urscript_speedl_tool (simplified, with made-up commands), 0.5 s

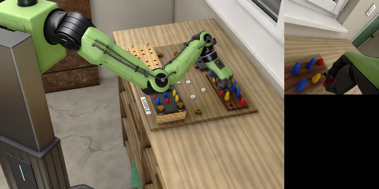R 295 964 1301, 1 100 0, 72 -1 -69, 8, tips 15 33 125, 24 56 126, 7 57 126, -10 40 61. Base. Camera 1060, -2 60 80, 100 4 0

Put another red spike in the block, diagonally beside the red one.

speedl(in_tool([-0.007, -0.154, -0.022, 0.00, 0.00, -0.64]), a=5)
rq_move(255)
set_thumb([0.000, 0.000, 0.000])
set_index([0.000, 0.000, 0.000])
set_middle([0.000, 0.000, 0.000])
set_ring([0.000, 0.000, 0.000])
set_base([0.000, 0.000, 0.000])
